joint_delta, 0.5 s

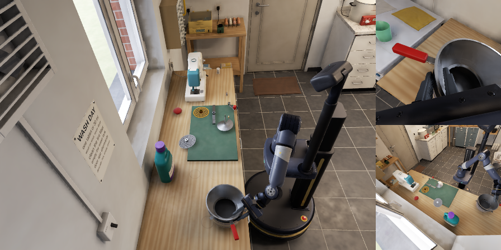R joints -76 44 79 -71 42 -113, 348 558 131, 74 34 -59, 64 -62 45, 22. Torso joints 511. Base. Camera 374 1144 1371, 19 -69 -70, -98 -16 -10

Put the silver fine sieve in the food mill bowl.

R469431551530539496524
